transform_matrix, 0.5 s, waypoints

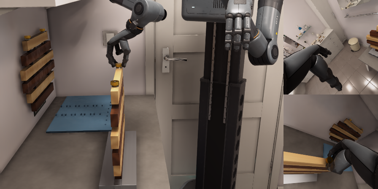R 508 -204 352, 0 0 -100, 15 -99 0, 20, tips 15 28 123, 25 66 125, 6 64 124, -14 43 56. L 509 216 465, 0 0 -100, -94 -33 0, 96, tips 17 13 122, 29 -106 123, 6 -107 125, -18 -107 121. Camera 1424 490 627, -79 -51 -33, -54 84 -2
right matrix: 0.989 0.150 0.000 0.508 0.150 -0.989 0.003 -0.204 0.001 -0.003 -1.000 0.352; gripper: 0.020; thumb: 0.015 0.028 0.123; index: 0.025 0.066 0.125; middle: 0.006 0.064 0.124; ring: -0.014 0.043 0.056
left matrix: 0.330 -0.944 -0.001 0.509 -0.944 -0.330 0.003 0.216 -0.003 0.000 -1.000 0.465; gripper: 0.096; thumb: 0.017 0.013 0.122; index: 0.029 -0.106 0.123; middle: 0.006 -0.107 0.125; ring: -0.018 -0.107 0.121

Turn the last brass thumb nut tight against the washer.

right matrix: 0.978 0.208 0.000 0.510 0.208 -0.978 0.003 -0.205 0.001 -0.003 -1.000 0.352; gripper: 0.039; thumb: 0.016 0.018 0.123; index: 0.026 0.073 0.125; middle: 0.006 0.074 0.124; ring: -0.014 0.042 0.061
left matrix: 0.331 -0.944 -0.001 0.509 -0.944 -0.331 0.003 0.216 -0.003 0.000 -1.000 0.465
